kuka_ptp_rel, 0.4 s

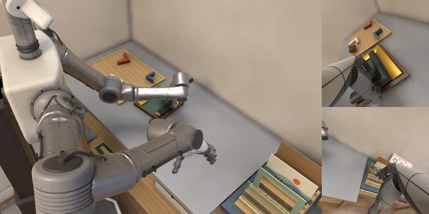R joints 46 121 -57 129 -96 37 -141, 428 -420 377, 0 0 -100, 100 0 0, 104, tips 9 -10 133, 25 112 135, 6 113 135, -11 113 131. L joints 39 -6 -11 55 -13 -112 133, 643 161 39, 5 -16 -99, 39 -90 16, 12, tips 16 -31 123, 18 -71 123, 7 -48 68, -11 -47 60. Torso joints 916. Base. Camera 81 -916 1194, 31 65 -69, 91 -42 1

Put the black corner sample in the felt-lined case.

R: PTP_REL {A1 -0.01, A2 0.07, A3 -0.04, A4 0.01, A5 0.06, A6 -0.07, A7 -0.06}
L: PTP_REL {A1 0.37, A2 1.56, A3 -3.75, A4 -1.64, A5 4.57, A6 0.89, A7 2.68}
L: GRIP(0.0)
